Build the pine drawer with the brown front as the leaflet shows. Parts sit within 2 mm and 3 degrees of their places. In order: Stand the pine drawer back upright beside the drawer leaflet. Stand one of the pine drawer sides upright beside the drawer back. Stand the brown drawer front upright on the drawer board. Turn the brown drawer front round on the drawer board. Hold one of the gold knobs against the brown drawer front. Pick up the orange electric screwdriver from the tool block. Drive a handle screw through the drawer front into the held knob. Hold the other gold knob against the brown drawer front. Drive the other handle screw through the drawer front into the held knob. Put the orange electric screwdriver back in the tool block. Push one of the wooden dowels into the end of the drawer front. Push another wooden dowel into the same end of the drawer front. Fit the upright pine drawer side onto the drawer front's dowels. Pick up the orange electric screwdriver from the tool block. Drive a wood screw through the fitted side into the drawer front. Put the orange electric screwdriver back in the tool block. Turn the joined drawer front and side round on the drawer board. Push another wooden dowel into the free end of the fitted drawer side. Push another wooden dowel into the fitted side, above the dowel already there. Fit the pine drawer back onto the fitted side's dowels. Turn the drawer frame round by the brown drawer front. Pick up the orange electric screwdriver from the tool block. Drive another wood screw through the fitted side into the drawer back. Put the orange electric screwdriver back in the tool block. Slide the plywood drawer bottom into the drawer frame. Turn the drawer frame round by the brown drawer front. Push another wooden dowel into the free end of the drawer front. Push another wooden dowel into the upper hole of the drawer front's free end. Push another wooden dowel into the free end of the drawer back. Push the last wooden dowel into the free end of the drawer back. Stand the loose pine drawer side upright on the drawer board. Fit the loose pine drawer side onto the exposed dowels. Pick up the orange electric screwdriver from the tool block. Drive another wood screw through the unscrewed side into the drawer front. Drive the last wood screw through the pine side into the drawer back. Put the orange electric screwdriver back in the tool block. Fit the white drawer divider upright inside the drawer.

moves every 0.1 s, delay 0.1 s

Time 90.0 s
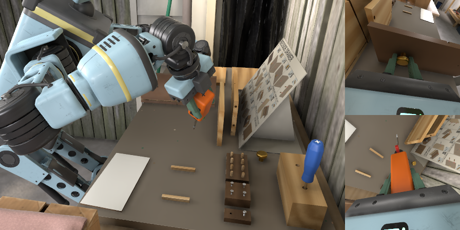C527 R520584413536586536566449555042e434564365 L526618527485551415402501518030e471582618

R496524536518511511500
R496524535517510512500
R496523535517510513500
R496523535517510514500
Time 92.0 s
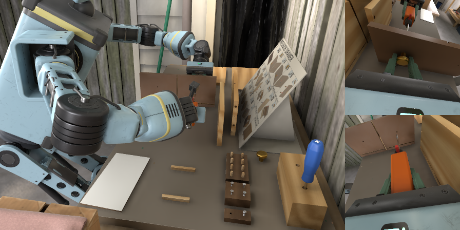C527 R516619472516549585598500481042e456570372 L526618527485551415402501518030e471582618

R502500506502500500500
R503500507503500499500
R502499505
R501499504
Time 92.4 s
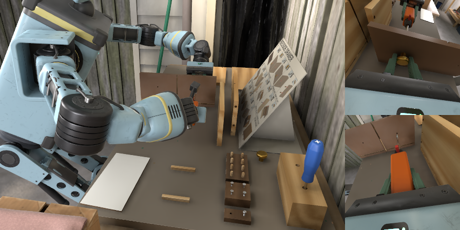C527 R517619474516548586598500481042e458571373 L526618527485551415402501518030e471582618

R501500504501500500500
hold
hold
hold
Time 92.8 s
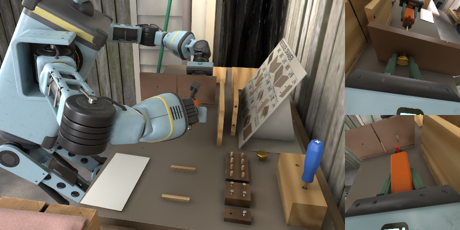C527 R517619475516547587598500481042e459571374 L526618527485551415402501518030e471582618

R499498500
hold
R500499501
R500500502
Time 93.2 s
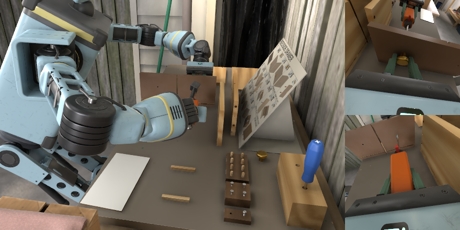C527 R517619476516547587598500481042e459571374 L526618527485551415402501518030e471582618

R500500503
R500500503
R500500503
R500500502
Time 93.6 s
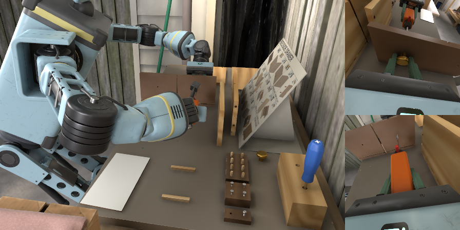C527 R517619477516547587598500481042e460571374 L526618527485551415402501518030e471582618

R500499503e504495502
R501498504e505497503
hold
hold
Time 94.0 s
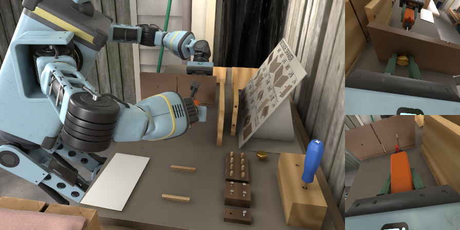C527 R517620477516547587598500481042e461570375 L526618528485551415402501518030e471582618

hold
hold
hold
hold
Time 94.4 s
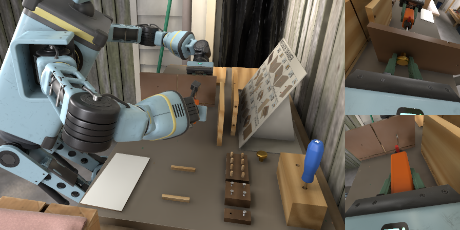C527 R518620477516547587598500481042e461570375 L526618528485551415402501518030e471582618

hold
hold
hold
hold
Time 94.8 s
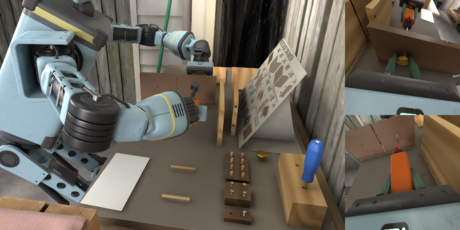C527 R518620477517547587598500481042e461570375 L526618528485551415402501518030e471582618

hold
hold
hold
hold
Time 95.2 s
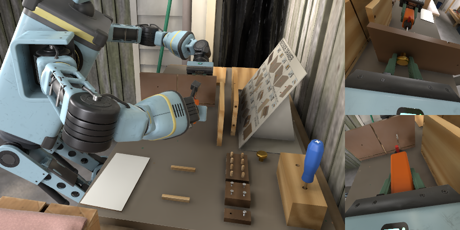C527 R518619477516547587598500481042e461570375 L526618528485551415402501518030e471582618

hold
hold
hold
hold
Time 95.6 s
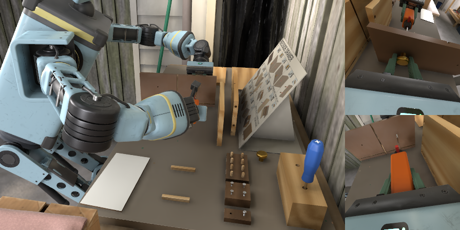C527 R518619477516547587598500481042e461570375 L526618528485551415402501518030e471582618

hold
hold
hold
hold
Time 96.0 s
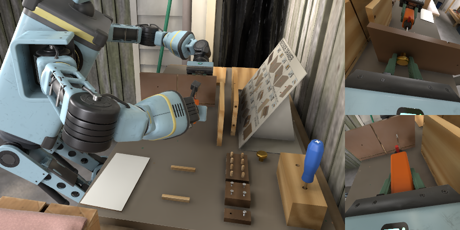C527 R518619477516547587598500481042e461570375 L526618528485551415402501518030e471582618

hold
hold
hold
hold
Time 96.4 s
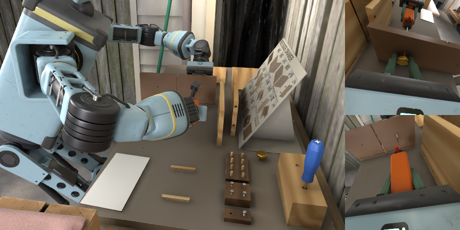C527 R518619477516547587598500481042e461570375 L526618528485551415402501518030e471582618

R500499501
R499499500
R499498498
R499498497
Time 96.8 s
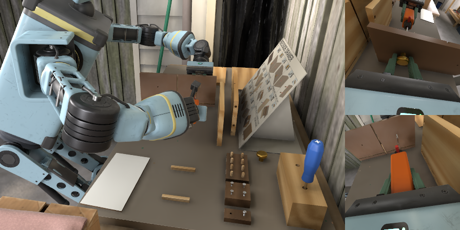C527 R517619477516547587598500481042e460570375 L526617528485551415402501518030e471582618

R500498497
R500499496
R499499496
R499499496
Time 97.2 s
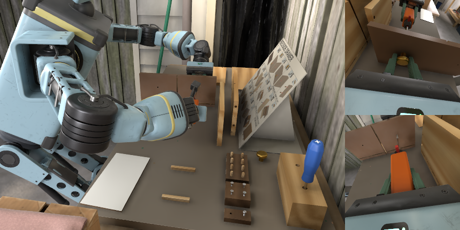C527 R517619476516547587598500481042e459570374 L526618527485551415402501518030e471582618

hold
hold
hold
R500499501
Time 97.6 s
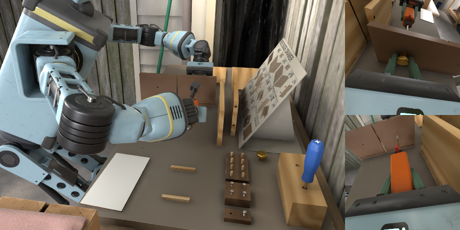C527 R517619475516547587598500481042e459570373 L526618527485551415402501518030e471582618

R500499502
R500499502
R501499502
R501499502
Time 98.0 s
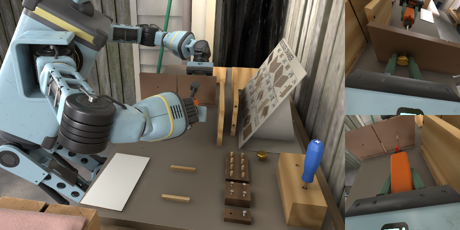C527 R517619476516547587598500481042e459570374 L526618527485551415402501518030e471582618

R500500502
R500500502
R500500503
R500500503
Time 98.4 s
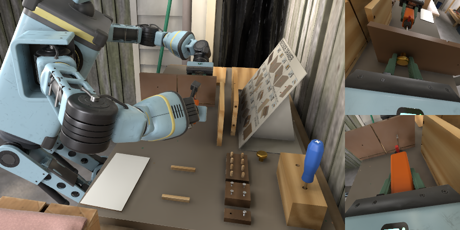C527 R517619477516547587598500481042e460570374 L526618527485551415402501518030e471582618

R500500503
R500500504
R500499505
R500498504
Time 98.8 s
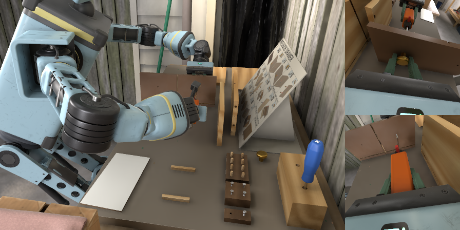C527 R518620477517547587598500481042e461570375 L526618528485551415402501518030e471582618

hold
R500498503
hold
hold
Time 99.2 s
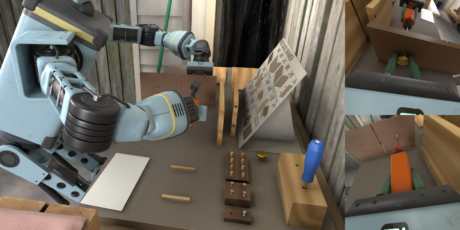C527 R518619478517547587598500481042e461570375 L526618528485551415402501517030e471582618

hold
hold
hold
hold
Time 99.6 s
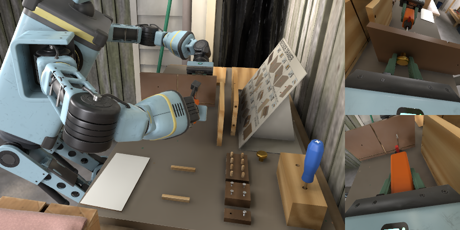C527 R518619478517547587598500481042e461570375 L526618528485551415402501517030e471582618

hold
hold
hold
hold
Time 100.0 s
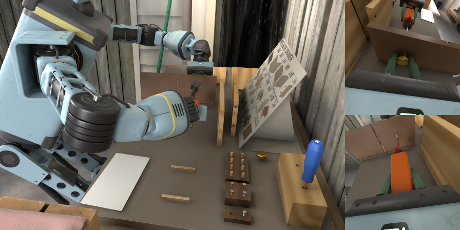C527 R518619478517547587598500481042e461570375 L526618528485551415402501517030e471582618

hold
hold
hold
hold
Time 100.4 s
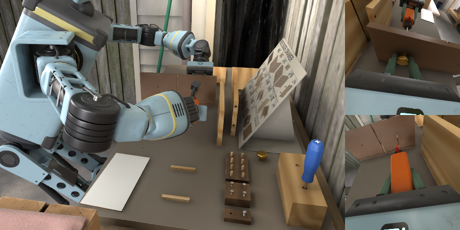C527 R518619478517547587598500481042e461570375 L526618528485551415402501517030e471582618

hold
hold
hold
hold
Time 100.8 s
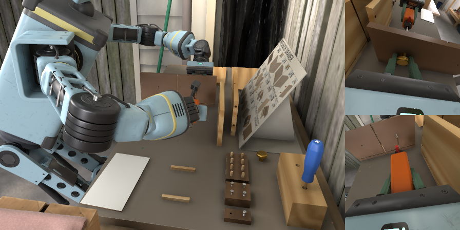C527 R518619478517547587598500481042e461570375 L526618528485551415402501517030e471582618

hold
hold
hold
hold
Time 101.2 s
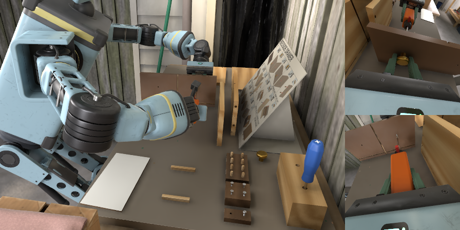C527 R518619478517547587598500481042e461570375 L526618528485551415402501517030e471582618

hold
hold
R500499502
R499498500
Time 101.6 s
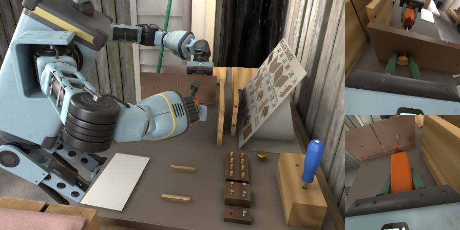C527 R518619478517547587598500481042e461570375 L526618528485551415402501517030e471582618

R499498499
R499498498
R500498497
R500499497
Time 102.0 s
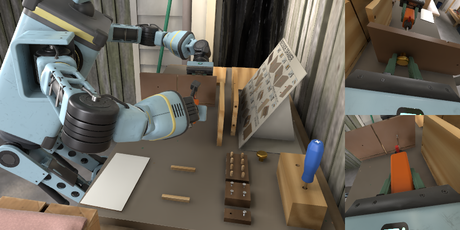C527 R517619477516547587598500481042e460570374 L526617528485551415402501518030e471582618

R499499496
R499499496
hold
hold
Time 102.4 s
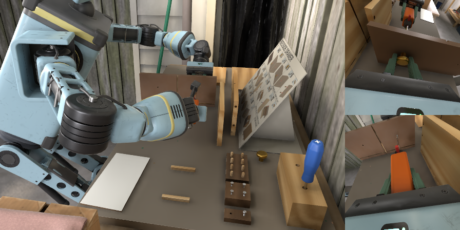C527 R517619476516547587598500481042e459570374 L526618527485551415402501518030e471582618

hold
R500500500
R500501500
R500501501
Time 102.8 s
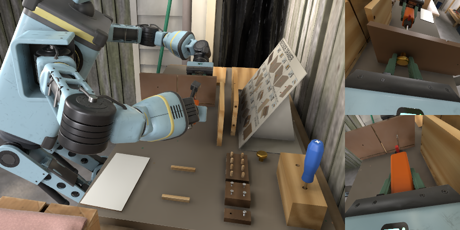C527 R517619476516547587598500481042e459570374 L526618527485551415402501518030e471582618

R500501502
R500501503
hold
R500500502
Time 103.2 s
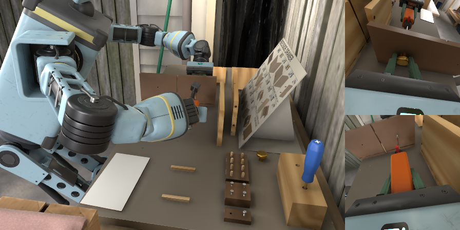C527 R517620476516547587598500481042e460571374 L526618527485551415402501518030e471582618

R500500503
R500499504
R500498504
hold
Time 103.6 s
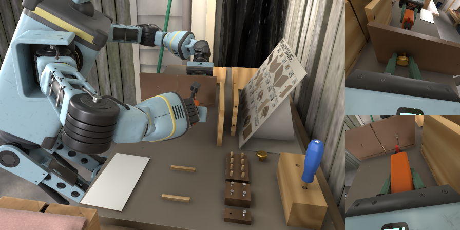C527 R518620477516547587598500481042e461571375 L526618527485551415402501518030e471582618

hold
hold
R501500501 L500500501
R502500503 L501500502
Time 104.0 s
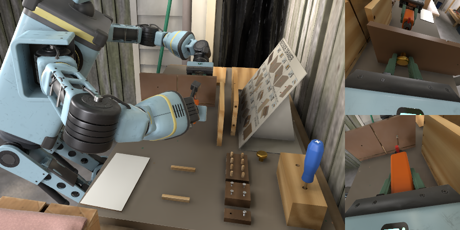C527 R518620478516547587598500481042e461571375 L526618527485551415402501518030e471582618

L501500502
hold
hold
R500499501 L499499500
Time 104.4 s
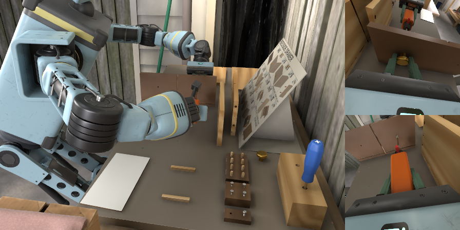C527 R518620479516547587598500481042e462571375 L526618528485551415402501518030e471582618

R500500503
R500500504 L499500500
R500499504
hold
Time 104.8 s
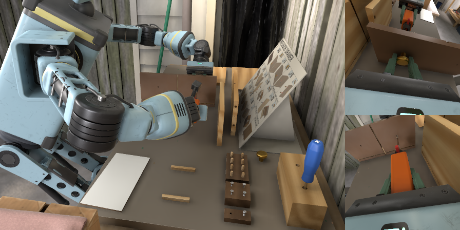C527 R518620480517547587598500481042e463571376 L526618528485551415402501518030e471582618

hold
hold
hold
L501500500
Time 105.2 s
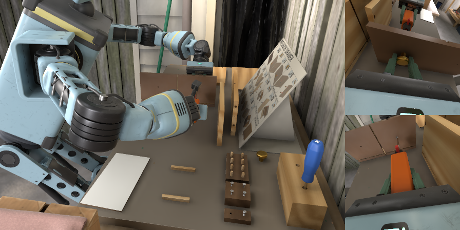C527 R518620480516547587598500481042e463571376 L526618528485551415402501518030e471582618

hold
hold
hold
hold
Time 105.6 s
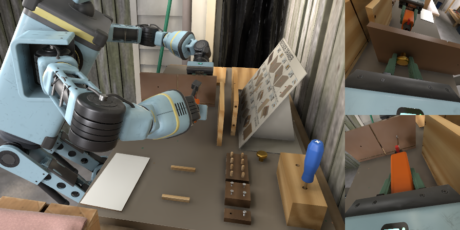C527 R518620480516547587598500481042e463571376 L526618528485551415402501518030e471582618

R500499501
R500499503
R500499503 L499500499
R500499503 L499500498
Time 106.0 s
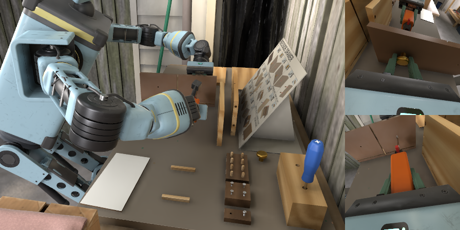C527 R518620481516547587598500481042e464571376 L526618528485551415402501518030e471582618

R500499503 L499500497
R500499504 L498500496
R500499505 L498500494499501500500
hold
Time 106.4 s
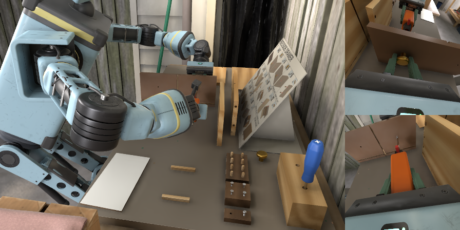C527 R518620481516547587598500481042e464571377 L526618528485551415402501517030e471582618

hold
hold
hold
hold
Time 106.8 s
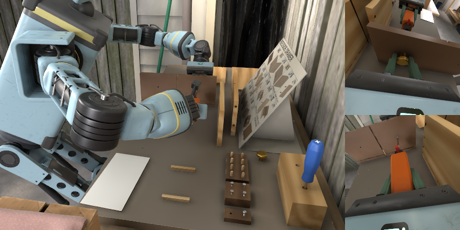C527 R518620482517546587598500481042e464571377 L526618528485550415402501518030e471582618

hold
hold
hold
hold
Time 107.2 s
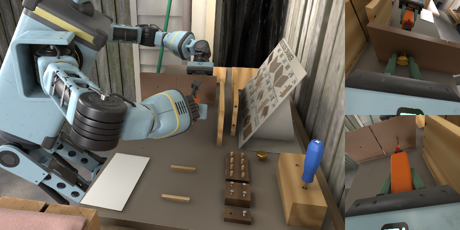C527 R518620482517546587598500481042e464571377 L526618528485550415402501518030e471582618

R500499505
hold
hold
hold
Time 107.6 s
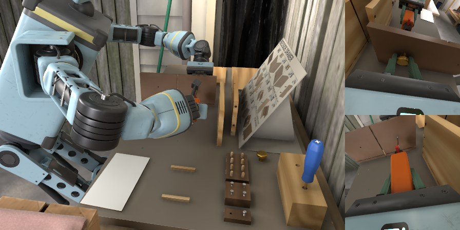C527 R519620482517546587598500481042e464571377 L526618528485551415402501518029e471582618

hold
hold
hold
hold
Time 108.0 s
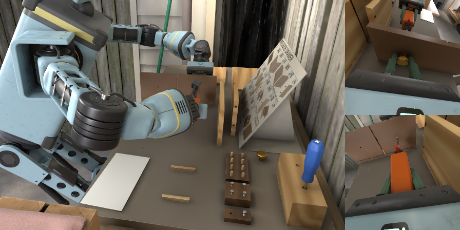C527 R519620482517547587598500481042e464571377 L526618528485550415402501518029e471582618

hold
hold
L497500494
hold
